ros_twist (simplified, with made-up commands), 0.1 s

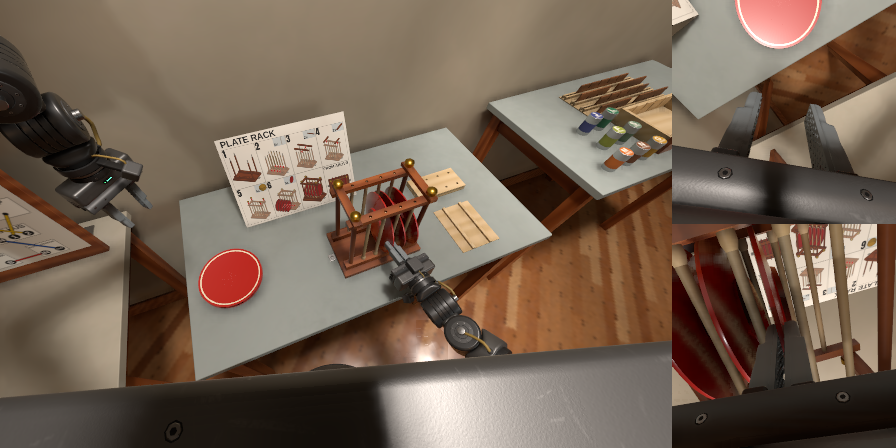R 487 -189 906, 91 42 -4, -42 91 2, 4. L 479 380 1133, 1 0 -100, -89 45 -1, 40. Base. Head -4 56. Camera 117 -5 1580, 56 -4 -83, -8 -100 0

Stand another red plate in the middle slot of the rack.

right_twist: {linear: {x: 0.000, y: 0.000, z: 0.000}, angular: {x: 0.00, y: 0.00, z: 0.00}}
right_gripper: {position: 0.014}
left_twist: {linear: {x: 0.000, y: 0.000, z: 0.000}, angular: {x: 0.00, y: 0.00, z: 0.00}}
left_gripper: {position: 0.040}
cmd_vel: {linear: {x: 0.000, y: 0.000}, angular: {z: 0.00}}
head: {pan: 0.00, tilt: 0.00}
